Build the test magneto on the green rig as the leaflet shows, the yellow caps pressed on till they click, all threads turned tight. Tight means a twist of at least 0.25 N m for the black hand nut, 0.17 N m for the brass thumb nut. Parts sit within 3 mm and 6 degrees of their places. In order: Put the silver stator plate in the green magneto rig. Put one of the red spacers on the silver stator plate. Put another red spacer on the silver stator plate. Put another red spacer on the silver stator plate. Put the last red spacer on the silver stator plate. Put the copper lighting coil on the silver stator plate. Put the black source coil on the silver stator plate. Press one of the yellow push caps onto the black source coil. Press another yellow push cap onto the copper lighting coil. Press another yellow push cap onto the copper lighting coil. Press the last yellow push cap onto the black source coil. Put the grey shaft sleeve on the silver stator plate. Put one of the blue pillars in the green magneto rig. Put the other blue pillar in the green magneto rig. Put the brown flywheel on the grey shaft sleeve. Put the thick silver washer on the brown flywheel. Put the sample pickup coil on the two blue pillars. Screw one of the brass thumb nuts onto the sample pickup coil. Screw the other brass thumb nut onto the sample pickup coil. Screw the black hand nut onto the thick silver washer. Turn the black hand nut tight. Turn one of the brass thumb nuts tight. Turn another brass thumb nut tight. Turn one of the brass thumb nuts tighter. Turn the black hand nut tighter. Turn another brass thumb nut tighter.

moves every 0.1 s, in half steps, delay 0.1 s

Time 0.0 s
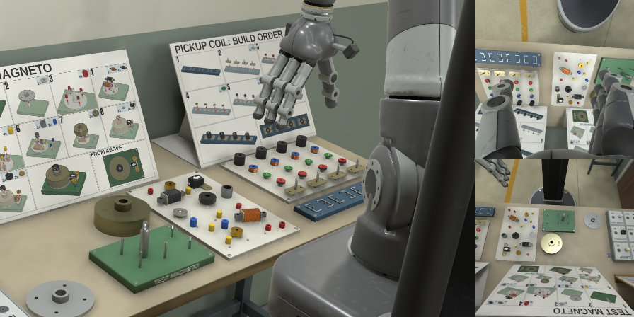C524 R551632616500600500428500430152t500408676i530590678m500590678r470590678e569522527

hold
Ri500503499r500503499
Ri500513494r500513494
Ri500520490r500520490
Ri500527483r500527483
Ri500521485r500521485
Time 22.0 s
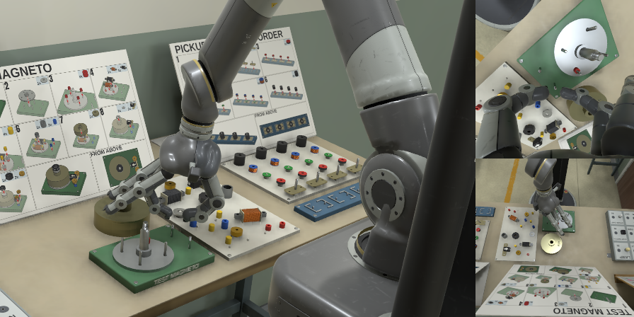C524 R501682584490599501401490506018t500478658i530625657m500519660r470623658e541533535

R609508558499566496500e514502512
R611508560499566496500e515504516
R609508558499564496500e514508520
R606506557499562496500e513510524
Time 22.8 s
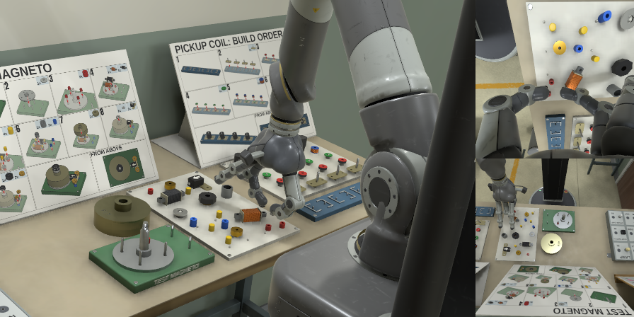C524 R545685607497600504443495582018t500478658i530624657m500519660r470623658e547538545

R535518519500520498500
R517524508500510498500
R505516503
hold
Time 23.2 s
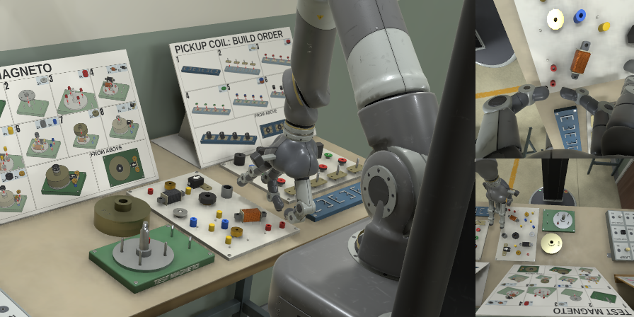C524 R550689610498600504452496587018t500478658i530625657m500519660r470623658e547541548

hold
hold
R500514498
R500526498
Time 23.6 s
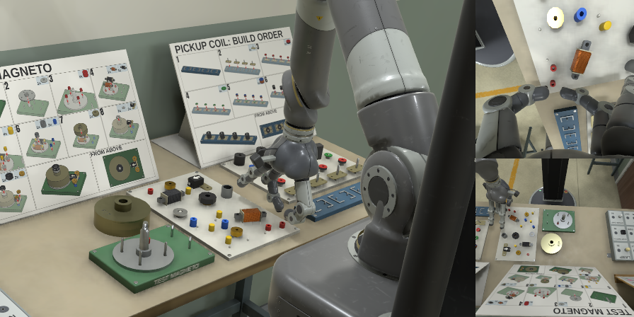C524 R550690610498600504451496587018t500478658i530625657m500519660r470623658e547542549

R500528498
R500520500
R500510500
hold
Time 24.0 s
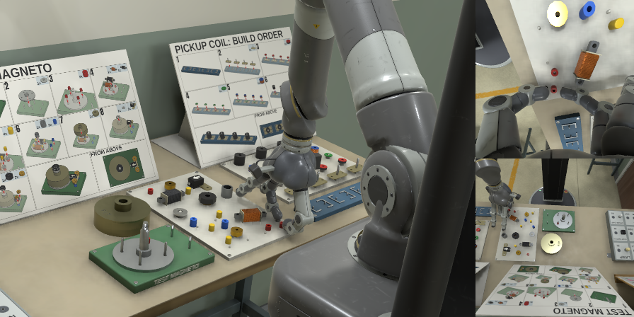C524 R550695610498600504451496587018t500478658i530625657m500519660r470623658e546544552

hold
Rt500504500m500496500
Rt500505500m500495500
Rm500495500
Rt500504500m500495500
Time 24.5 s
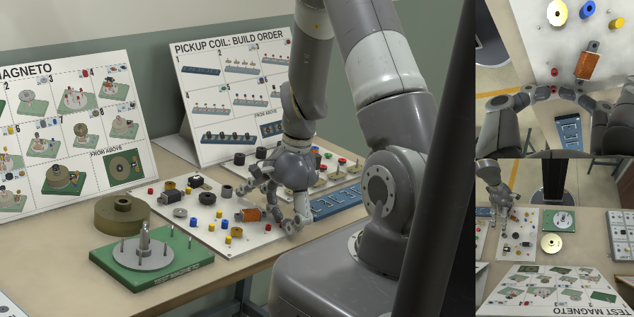C524 R550695610498600504451496587010t500482658i530625657m500515660r470623658e546544552

Rt500503500m500495500
Rt500499500m500495500
R500500500500500502500t500500499i500499500m500498498r500501499
Rt500501499i500496504m500497498r500498502
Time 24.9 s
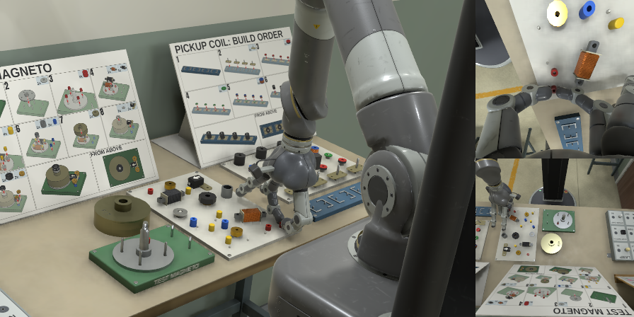C524 R550695610498600504451496587006t500482658i530624658m500512661r470623658e547544552

Ri500493506m500498498r500495504
Rt500503499i500492506m500497499r500495504
Ri500493506r500496503
R500494500i500493505
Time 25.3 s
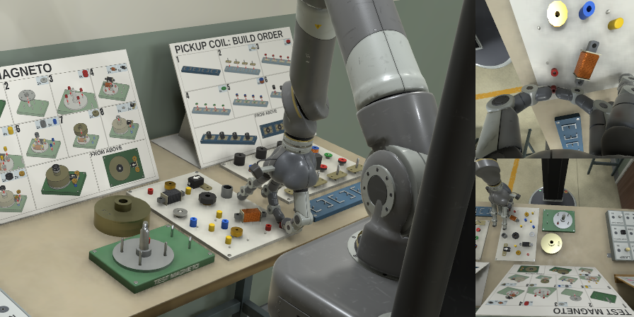C524 R550695610497600504451495587004t500483657i530616664m500511660r470614666e547544552

R500486498r500501499
R493476494500502500500i500498501
R486472488500506500500i500498501
R471476476500514500500i500497502
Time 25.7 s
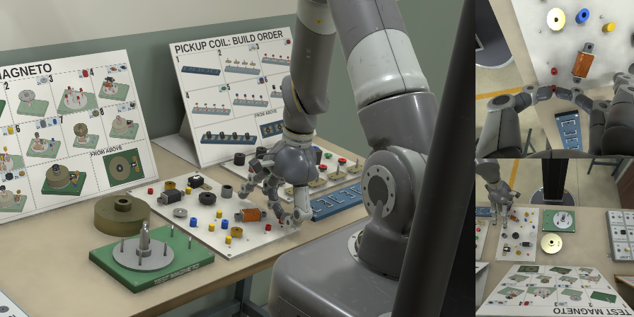C524 R548690609497600504453495588004t500484658i530611668m500511660r470611668e546541548

R453482464500520500500
R436486451500526498500
R425484443500532498500
R421484435498534500500
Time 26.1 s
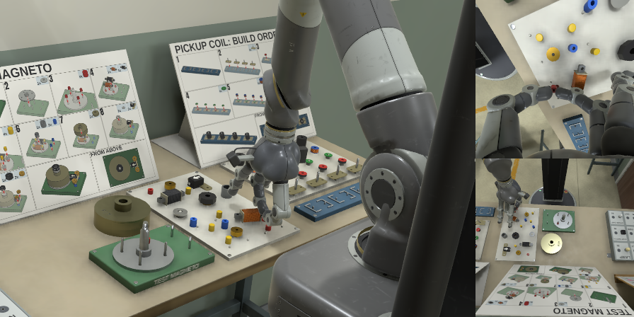C524 R535687599499600505472495596004t500484658i530608670m500511660r470611668e537537538

R419484435498536501500
R417484436500536500500
R417484436500536500500
R415482436500536500500
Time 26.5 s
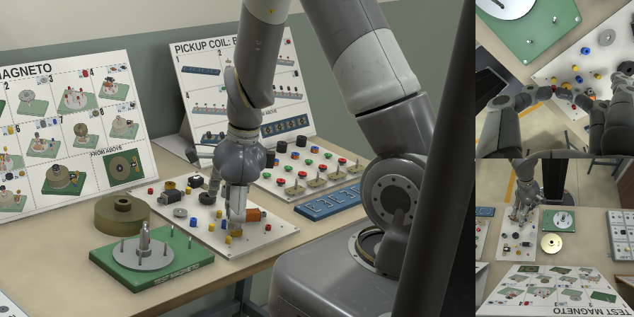C524 R517683584500600505499495600004t500484658i530608670m500511660r470611668e527534523

R419484435498534500500
R423486438498532500500e458504428
R427486445500532500500
R438490452500528500500
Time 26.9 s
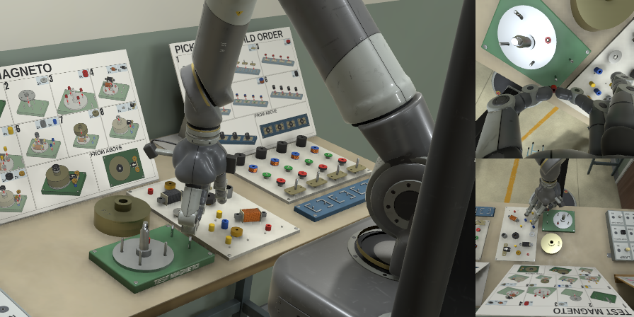C524 R500679571501600505525495597004t500484658i530608670m500511660r470611668e518534507

R452496461500522500500
R469510476500512502500
R484520490498506501500
R495514497
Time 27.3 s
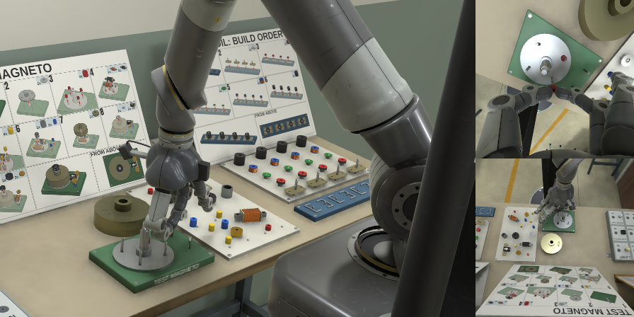C524 R493681565502600504536495593004t500484658i530608670m500511660r470611668e514537502

R498504500500500500500
hold
hold
R502510500
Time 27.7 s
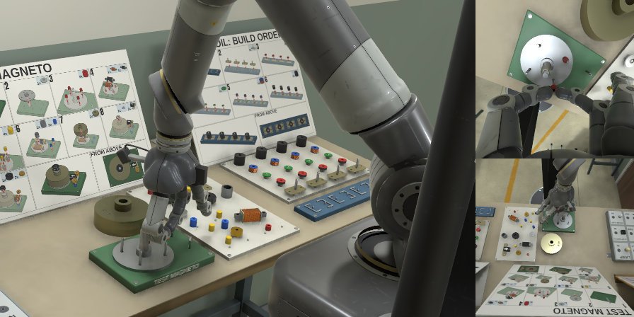C524 R493681565502600504536495593004t500484658i530608670m500511660r470611668e513537502

R502520499
R500526498
R500528500
R500530500
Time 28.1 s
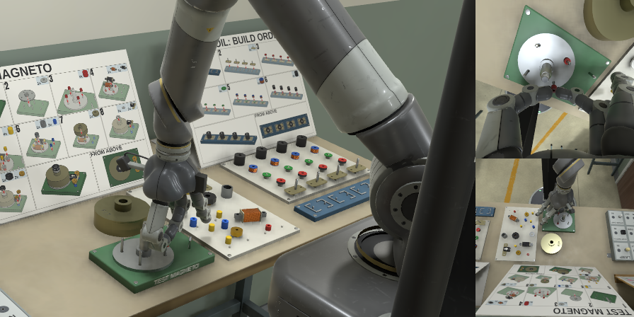C524 R493687565502600504536495593004t500484657i530608670m500511660r470611668e511540504

R500528500
hold
R502504500
hold
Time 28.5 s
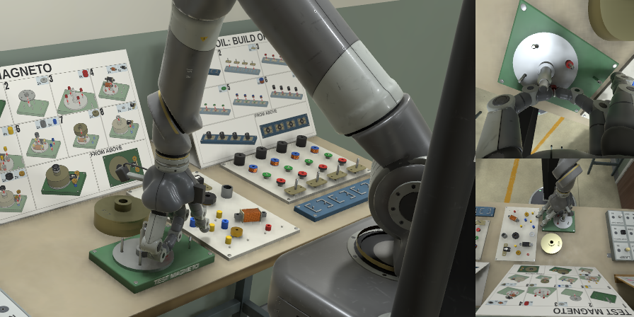C524 R493690565502600504536495593004t500484657i530608670m500511660r470611668e509542506

R500500500
Rm500498499r500503498
Rt500501500m500499500r500501499
Rt500499500m500501500r500501500
Rt500497500m500502500
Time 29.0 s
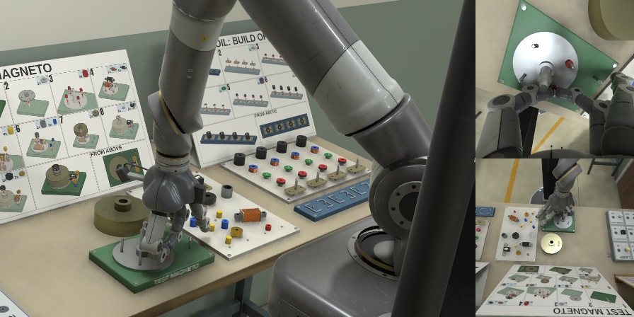C524 R493690565502600504536495593004t500484658i530608670m500511660r470612668e509541506

Rt500496500m500504500r500499501
Rt500494500i500503498m500508500r500501499
Rt500496500i500509493r500508494
Rt500498500i500512491m500504500r500509493
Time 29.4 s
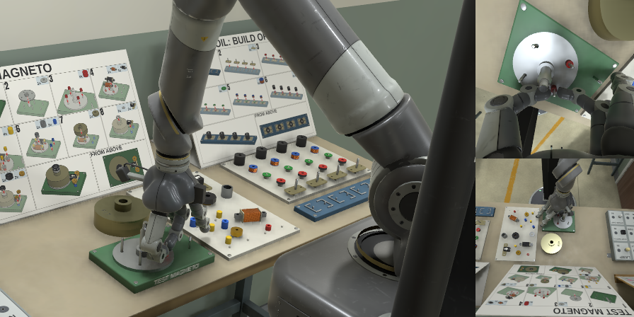C524 R493690565502600504536495593014t500479658i530610669m500517660r470612667e509542506

Ri500511491r500509492
Ri500508494r500506494
R500498500i500505496r500505496
R502484500r500503497
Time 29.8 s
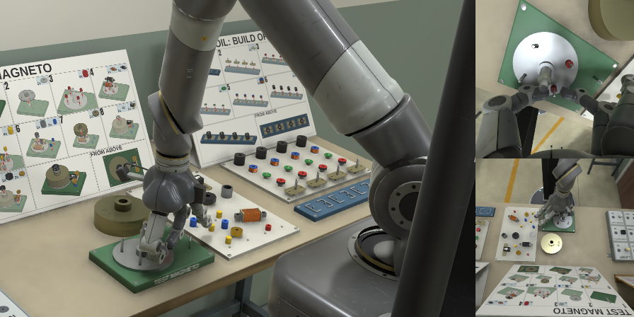C524 R493690565502600504536495593018t500478657i530623658m500519660r470619662e509541506

R505468503500502500500i500501499r500503497
R517458514500512500500r500505496
R536460529500524500500r500503497
R557480547500536500500r500504497
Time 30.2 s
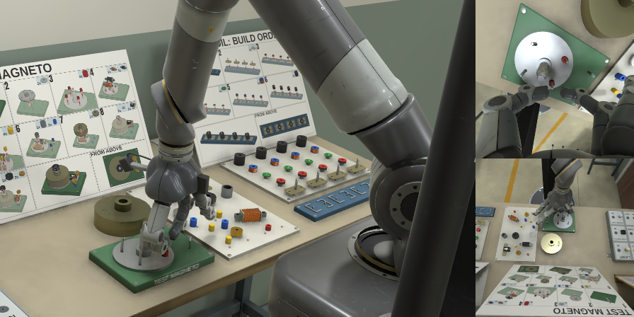C524 R496683567502600505542495591018t500478658i530624657m500519660r470619662e513537504

R574500561498548500500r500505496
R588508571498556500500r500504497
R596508579500560500500r500504496
R600508578500562500500r500502498e494532560
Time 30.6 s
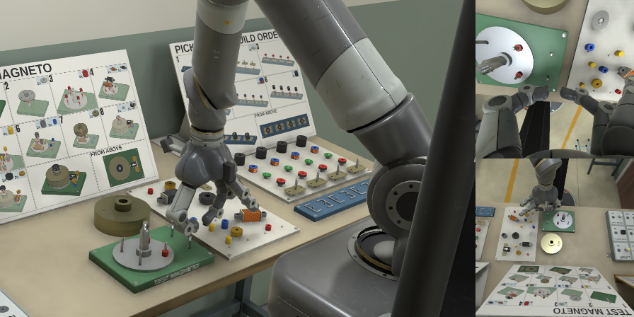C524 R512683581503600503573496569018t500478658i530624657m500519660r470622659e514541515

R598510578500562500500r500504497
R589510573502558500500
R581508565502552499500r500502498
R565506553500542498500r500501499
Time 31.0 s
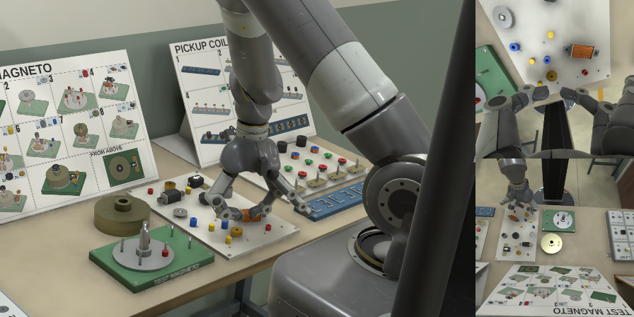C524 R533685597504600501596496529018t500478658i530624657m500519660r470624657e513549528

R552510541500532500500
R533518527502520500500
R518524513502510500500
R503516503
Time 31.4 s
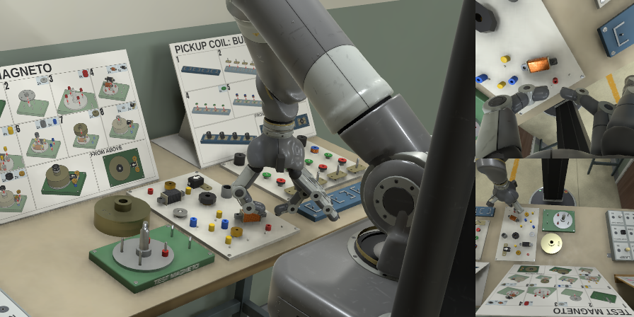C524 R543688605504600500600496508018t500478658i530624657m500519660r470625657e514554536

hold
R500500500
hold
R500502500
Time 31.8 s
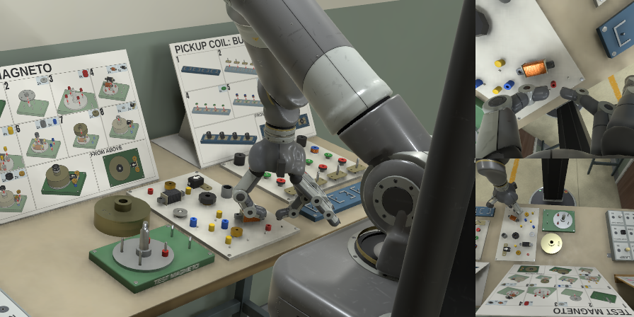C524 R543690605504600500600496507018t500478658i530624657m500519660r470625657e514554537

R500512498500500498500
R500524498
R499526498
R500520500
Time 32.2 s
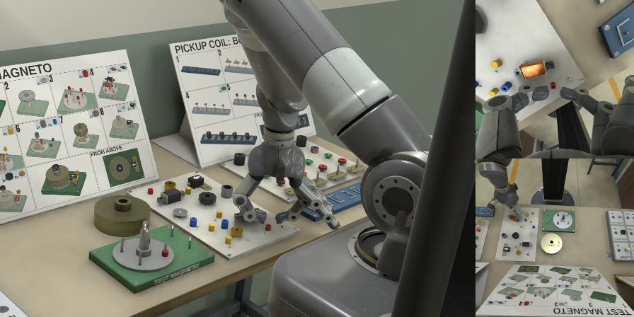C524 R543693605505600500600495507018t500478658i530624657m500519660r470625657e513557538

R500510500
R500504500
hold
hold
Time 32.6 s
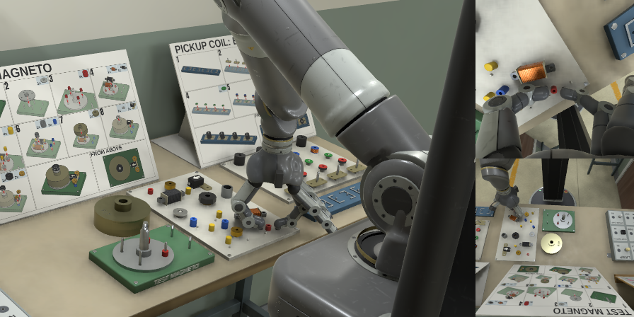C524 R543695605505600501600495507018t500478658i530624657m500519660r470625657e513558539

Rt500504500m500496500
Rt500505500m500495500
Rm500495500
Rt500504500m500495500
Rt500503500m500495500
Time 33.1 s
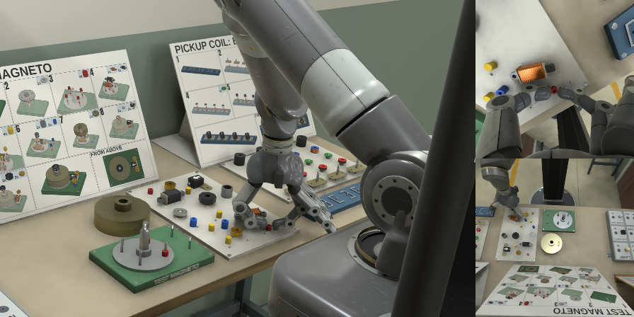C524 R543695605505600501600495507006t500483658i530624657m500513661r470625657e513558539

Rt500500501m500499500
Rt500500499i500498502m500497498r500498502
Ri500493506r500493506
Rt500502499i500493506m500496498r500493506
Ri500492506r500492506
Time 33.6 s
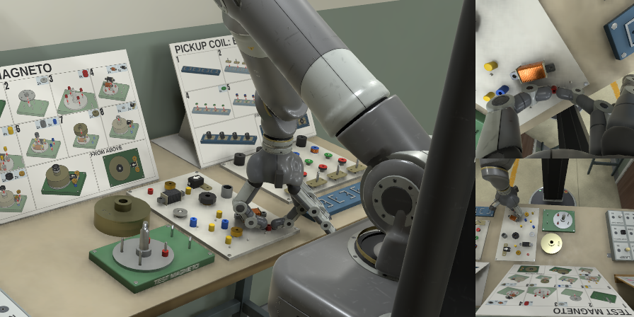C524 R543695605505600501600495507006t500483658i530619662m500512660r470619661e513558539

R500498500i500493505r500493505
R500492500t500502499i500494505r500493505
R499486498i500494504r500493504
R495478495t500502499i500497502r500495503
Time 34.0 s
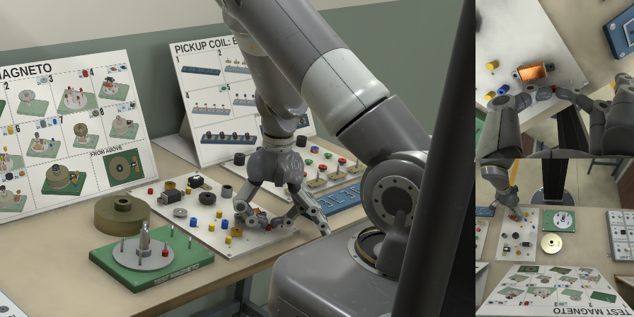C524 R543694605505600501600495507004t500484658i530612668m500511660r470611668e513556538

R488472491i500500499
R471472476i500499500
R454476462498498500500i500498501
R436478449
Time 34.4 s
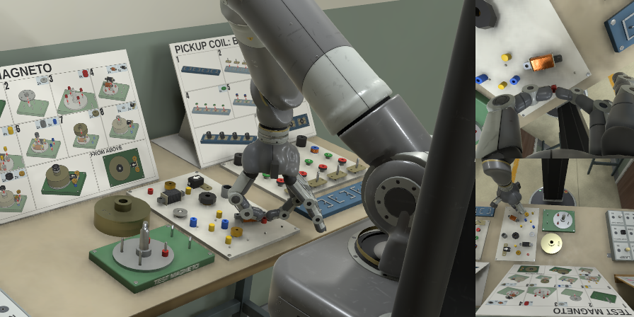C524 R537688600504600501600496508004t500484658i530609668m500511660r470608669e511552530

R430478440500498500500
R425476436500496500500
R423476436
R423476438498496500500e480488421
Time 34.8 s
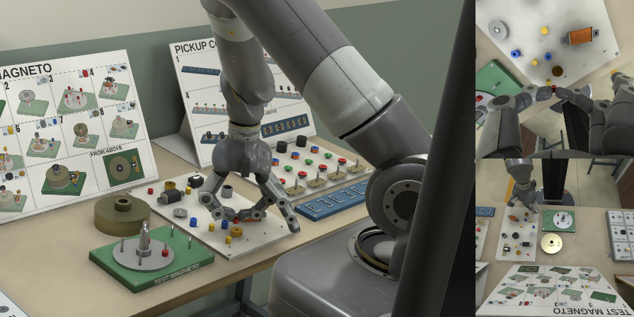C524 R521682586504600501599496510004t500484658i530608669m500511660r470608669e507546514

R423476436e482490422
R423476436500498500500e489488425
R423478436500498500500
R423478436498496500500
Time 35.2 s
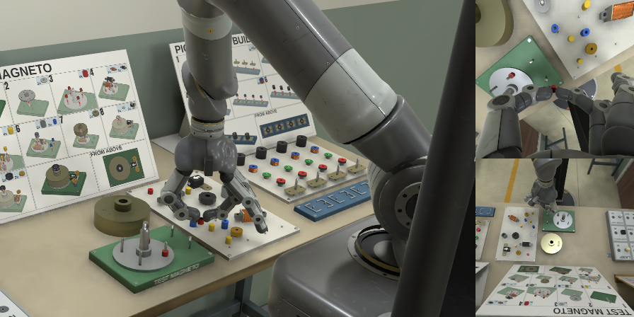C524 R504677572505600501599495512004t500484658i530608669m500511660r470608669e505544496

R423478436498496500500
R426484439
R431494444500496500500
R445516456
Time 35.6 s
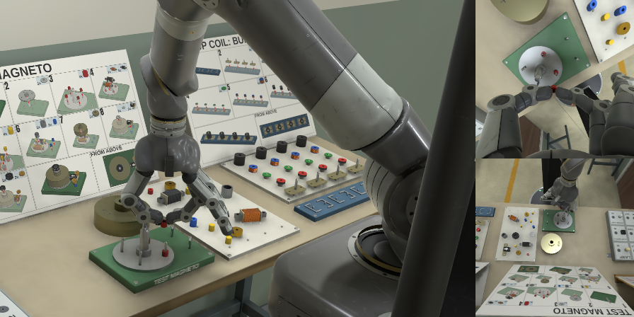C524 R487674559505600501599495514004t500484658i530608669m500511660r470608669e504544483

R464536471
R482540487
R495532497
R500516500
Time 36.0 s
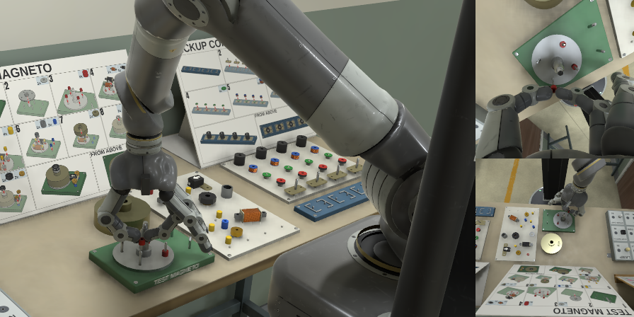C524 R482681555505600501599495515004t500484658i530608669m500511660r470608669e500548481

hold
hold
R500508498
R500520498
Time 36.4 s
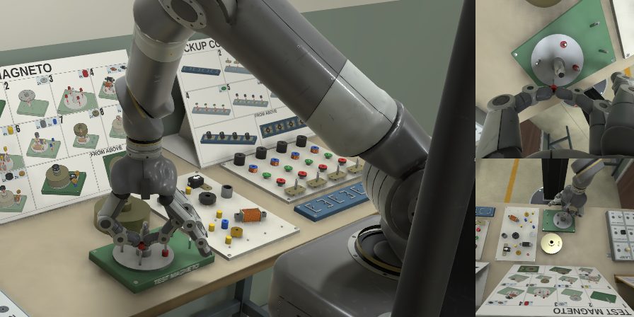C524 R482682554505600501599495515004t500484658i530608669m500511660r470608669e500549482

R500526500
R500528500
R500528500
R502526500
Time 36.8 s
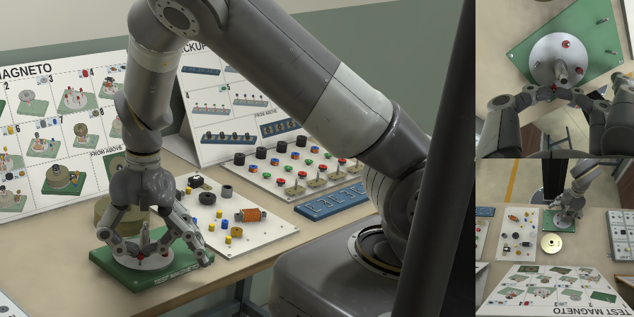C524 R482689554505600501599495515004t500484658i530608669m500511660r470608669e497552483

R500516500
hold
hold
Rm500498500
Rt500501500m500499500
